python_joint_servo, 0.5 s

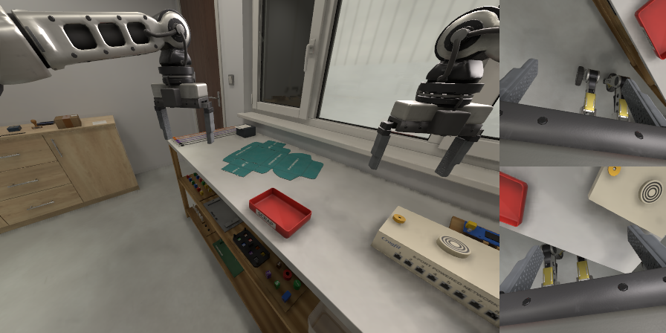R joints 127 35 -113 76 -61 98 -143, 495 -220 266, 0 0 -100, 0 -100 0, 110. L joints 133 38 -118 73 -59 100 -150, 490 270 292, 0 0 -100, 0 -100 0, 110. Torso joints 327. Base. Camera 130 22 427, 85 21 -48, 24 -97 0
right.servo_j([2.222, 0.609, -1.968, 1.332, -1.065, 1.702, -2.493])
right.gripper.move(0.110)
left.servo_j([2.318, 0.670, -2.059, 1.280, -1.035, 1.753, -2.626])
left.gripper.move(0.110)
torso.move(0.327)
base.move(0.000, 0.000, 0.000)

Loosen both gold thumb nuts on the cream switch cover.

right.servo_j([2.226, 0.614, -1.967, 1.338, -1.065, 1.703, -2.491])
left.servo_j([2.319, 0.670, -2.058, 1.281, -1.035, 1.753, -2.624])
base.move(0.004, 0.000, -0.078)
